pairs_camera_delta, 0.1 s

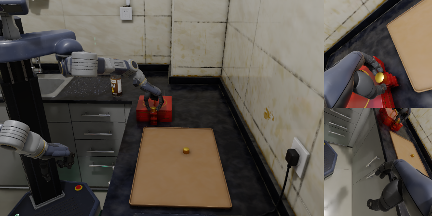R -352 213 897, -1 89 45, 54 -38 75, 63, tips 15 8 124, 24 85 125, 7 85 125, -10 40 66, -21 39 60. L -43 -1 1331, -2 90 44, -99 5 -13, 27, tips 16 -25 124, 24 -67 126, 7 -68 125, -10 -42 58, -22 -41 52. Base. Camera 684, 0 -89 -45

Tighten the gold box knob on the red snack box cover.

R: position x=+0 y=+0 z=+0 thumb thumb_x=+0 thumb_y=+0 thumb_z=+0 index index_x=+0 index_y=-1 index_z=+0 middle middle_x=+0 middle_y=+0 middle_z=+0 little little_x=+0 little_y=+0 little_z=+0 | L: position x=+1 y=+1 z=-1 rotation rx=+0.3 ry=-14.1 rz=-7.6 thumb thumb_x=+0 thumb_y=+0 thumb_z=+0 index index_x=-1 index_y=+0 index_z=+0 middle middle_x=+0 middle_y=+0 middle_z=+0 ring ring_x=+0 ring_y=+2 ring_z=+6 little little_x=+1 little_y=+1 little_z=+6 | base forward=+0 left=+0 turn_left=+0.0
